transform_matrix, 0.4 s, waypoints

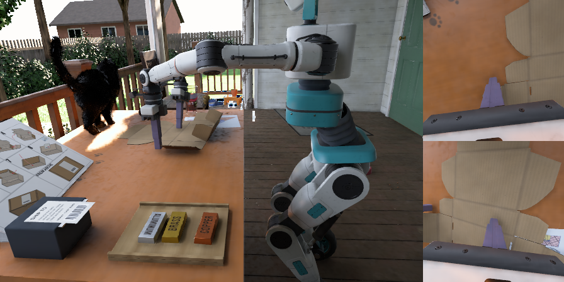R 621 -60 16, -1 34 -94, 4 -94 -34, 0. L 602 211 23, 0 0 -100, 4 -100 0, 0. Base. Camera 126 1146 413, 25 -90 -35, -97 -25 -5
right matrix: 0.999 0.038 -0.006 0.621 0.038 -0.939 0.343 -0.060 0.008 -0.343 -0.939 0.016; gripper: 0.000
left matrix: 0.999 0.044 0.004 0.602 0.044 -0.999 0.001 0.211 0.004 -0.001 -1.000 0.023; gripper: 0.000
base: 0.000 0.000 0.000

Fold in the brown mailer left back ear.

right matrix: 0.999 0.040 -0.013 0.614 0.042 -0.939 0.342 -0.040 0.001 -0.342 -0.940 0.001
left matrix: 0.999 0.044 0.002 0.603 0.044 -0.999 0.000 0.211 0.002 0.000 -1.000 0.021
